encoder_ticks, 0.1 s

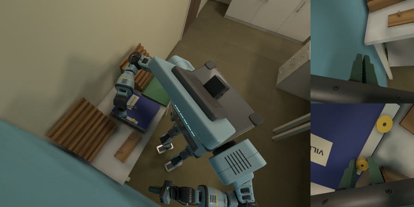R joints 52 66 -64 121 63 -82 -112, 342 -325 82, 0 0 -100, 28 96 0, 24. L joints -9 39 -13 131 30 -31 140, 371 194 119, 75 -51 -43, -66 -48 -57, 4. Torso joints 497. Base. Camera 400 170 1126, -26 -41 -87, -90 44 6
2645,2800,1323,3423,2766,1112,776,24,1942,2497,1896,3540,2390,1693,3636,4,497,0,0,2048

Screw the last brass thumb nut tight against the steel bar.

2616,2793,1359,3422,2761,1098,1081,15,1942,2497,1896,3540,2390,1693,3636,7,497,0,0,2048
